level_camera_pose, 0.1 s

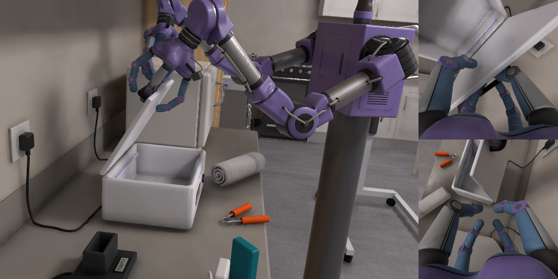R -156 201 1380, -4 84 -54, -86 24 44, 39, tips 0 -29 179, 29 0 178, 0 29 178, -29 0 178. L -155 225 1133, -55 83 5, -9 0 -100, 13, tips 0 15 179, 47 0 179, -1 -18 179, -38 1 180. Camera 546, 2 29 96, 100 -8 0
R461550595496584446414524544039t500500500i500500500m500500500r500500500 L461556533445583505491500400013t500500500i500500500m500500500r500500500

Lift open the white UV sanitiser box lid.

Rt500499499 Lt500500499m502502501r491500501
